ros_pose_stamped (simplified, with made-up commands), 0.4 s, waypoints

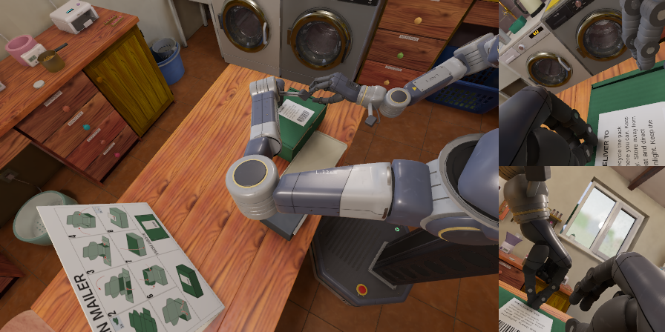R 469 -78 957, 76 26 -60, 60 8 79, 14, tips 16 32 124, 24 61 126, 7 62 126, -10 40 66, -21 39 59. L 568 -13 917, 7 -13 -99, -49 86 -15, 0, tips 15 -45 122, 24 -51 126, 4 -48 124, -10 -42 60, -21 -40 55. Base. Camera 200 472 1550, 39 -31 -87, -75 -65 -10
right_pose: {position: {x: 0.4687, y: -0.0782, z: 0.9575}, orientation: {x: 0.561, y: 0.697, z: 0.379, w: 0.237}}
right_gripper: {position: 0.0145}
right_thumb: {thumb_x: 0.0156, thumb_y: 0.0322, thumb_z: 0.1243}
right_index: {index_x: 0.0238, index_y: 0.0612, index_z: 0.1256}
right_middle: {middle_x: 0.0069, middle_y: 0.0622, middle_z: 0.1258}
right_ring: {ring_x: -0.0099, ring_y: 0.0400, ring_z: 0.0659}
right_little: {little_x: -0.0210, little_y: 0.0389, little_z: 0.0595}
left_pose: {position: {x: 0.5685, y: -0.0128, z: 0.9172}, orientation: {x: -0.256, y: 0.964, z: -0.071, w: 0.018}}
left_gripper: {position: 0.0000}
left_thumb: {thumb_x: 0.0154, thumb_y: -0.0447, thumb_z: 0.1215}
left_index: {index_x: 0.0243, index_y: -0.0513, index_z: 0.1256}
left_middle: {middle_x: 0.0043, middle_y: -0.0482, middle_z: 0.1242}
left_ring: {ring_x: -0.0097, ring_y: -0.0415, ring_z: 0.0604}
left_little: {little_x: -0.0211, little_y: -0.0401, little_z: 0.0547}
base: {forward: 0.0000, left: 0.0000, turn_left: 0.000}

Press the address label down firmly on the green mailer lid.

right_pose: {position: {x: 0.4471, y: -0.0545, z: 0.9462}, orientation: {x: 0.594, y: 0.705, z: 0.304, w: 0.240}}
right_gripper: {position: 0.0146}
right_thumb: {thumb_x: 0.0155, thumb_y: 0.0320, thumb_z: 0.1242}
right_index: {index_x: 0.0238, index_y: 0.0614, index_z: 0.1256}
right_middle: {middle_x: 0.0069, middle_y: 0.0624, middle_z: 0.1257}
right_ring: {ring_x: -0.0100, ring_y: 0.0399, ring_z: 0.0657}
right_little: {little_x: -0.0207, little_y: 0.0388, little_z: 0.0595}
left_pose: {position: {x: 0.6128, y: -0.0069, z: 0.9112}, orientation: {x: -0.257, y: 0.964, z: -0.067, w: 0.017}}
left_thumb: {thumb_x: 0.0149, thumb_y: -0.0441, thumb_z: 0.1217}
left_index: {index_x: 0.0238, index_y: -0.0506, index_z: 0.1255}
left_middle: {middle_x: 0.0045, middle_y: -0.0497, middle_z: 0.1256}
left_ring: {ring_x: -0.0097, ring_y: -0.0414, ring_z: 0.0596}
left_little: {little_x: -0.0208, little_y: -0.0402, little_z: 0.0549}
